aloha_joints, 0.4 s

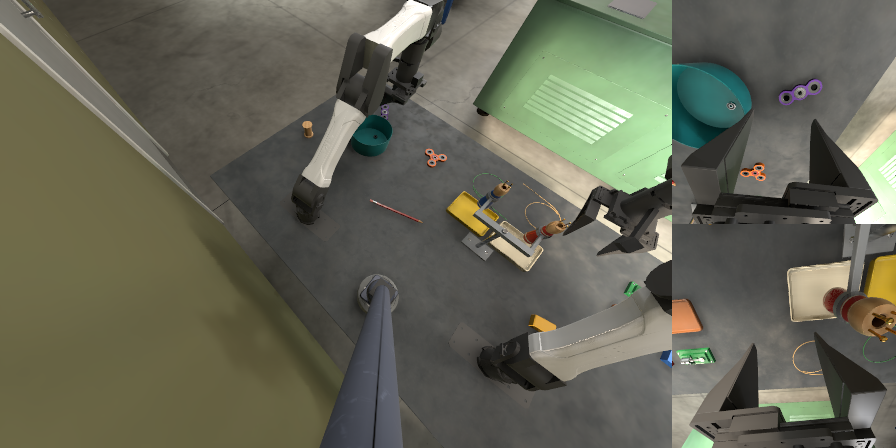R joints 1 29 69 86 90 2, 398 -293 121, -7 -1 -100, 1 100 -1, 75. L joints -2 50 40 89 92 -93, 533 369 96, 3 4 -100, 100 -2 3, 75. Camera -115 39 622, 30 26 -92, 65 -76 0
[-0.039, 0.865, 0.697, 1.547, 1.607, -1.626, 1.00, 0.019, 0.505, 1.203, 1.502, 1.576, 0.031, 1.00]

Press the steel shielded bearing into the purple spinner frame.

[-0.033, 0.707, 0.855, 1.563, 1.607, -1.615, 1.00, 0.019, 0.505, 1.203, 1.502, 1.576, 0.031, 1.00]
